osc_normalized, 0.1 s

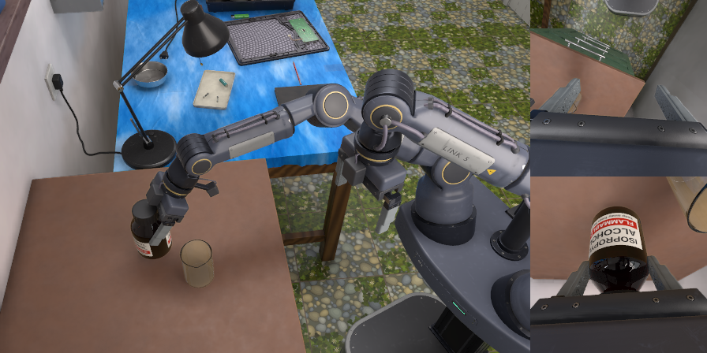R 755 -396 111, 55 -5 -83, 10 100 0, 82. L 438 -85 360, 0 0 -100, 0 100 0, 110. Camera 846 293 999, -33 -59 -74, -88 47 2

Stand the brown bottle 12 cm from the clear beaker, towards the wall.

[0.074, 0.110, -0.013, 0.000, 0.000, 0.000, -0.31, 0.000, 0.000, 0.000, 0.000, 0.000, 0.000, -1.00]
